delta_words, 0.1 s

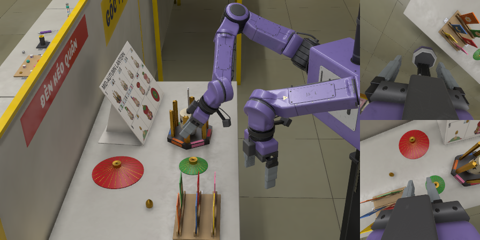R -29 1035 1550, -57 81 13, 23 0 97, 34. L 172 913 1147, 0 100 0, -41 0 91, 94. Base. Camera 1239, -3 54 84, 100 5 0

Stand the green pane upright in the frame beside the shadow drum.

R right 0 L right 0 B506500565
